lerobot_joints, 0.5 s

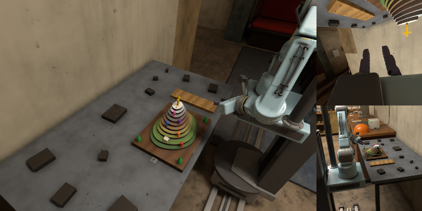R joints -88 37 -3 114 -81 91 -55, 239 383 979, 77 -43 -47, 48 87 0, 28. Torso joints 521. Base. Camera 168 1048 1445, 37 -67 -64, -85 -52 5
{"j1.pos": -88.4, "j2.pos": 37.2, "j3.pos": -2.7, "j4.pos": 113.7, "j5.pos": -81.0, "j6.pos": 90.6, "j7.pos": -54.6, "grip.pos": 39, "t1.pos": 521.2, "forward.pos": 0.0, "left.pos": 0.0, "turn_left.pos": 0.0}

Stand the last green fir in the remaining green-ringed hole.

{"j1.pos": -88.3, "j2.pos": 37.0, "j3.pos": -2.6, "j4.pos": 113.6, "j5.pos": -80.8, "j6.pos": 90.4, "j7.pos": -54.8, "grip.pos": 39, "t1.pos": 521.2, "forward.pos": 0.0, "left.pos": 0.0, "turn_left.pos": 0.0}
